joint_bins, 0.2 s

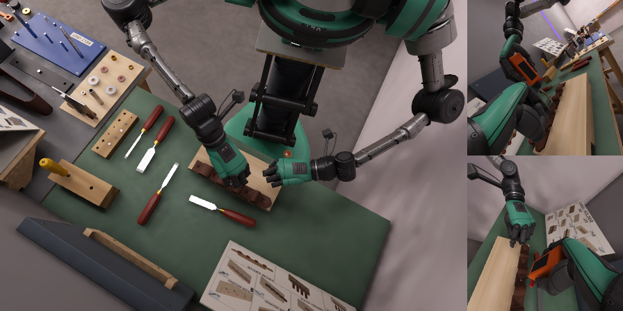R joints 74 58 -78 112 82 -50 -3, 468 -107 1014, 2 5 -100, 58 82 5, 36, tips 14 19 124, 22 69 126, 4 70 125, -12 68 121, -28 65 110. L joints 33 42 -53 103 97 -35 -54, 429 -9 928, 13 -48 -87, -22 84 -50, 0, tips 21 -44 81, 18 -46 124, 6 -44 74, -10 -40 66, -22 -39 60. Torso joints 337. Base. Camera 679 -84 1732, -33 -5 -94, -25 97 4

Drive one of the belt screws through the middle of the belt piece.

128 128 128 128 128 128 128 55 128 128 128 128 128 128 128 128 128 128 128 128 128 128 128 128 128 128 128 128 128 128 0 128 128 128 128 128 128 128 128 128 128 128 128 128 128 128 128 128 128 128
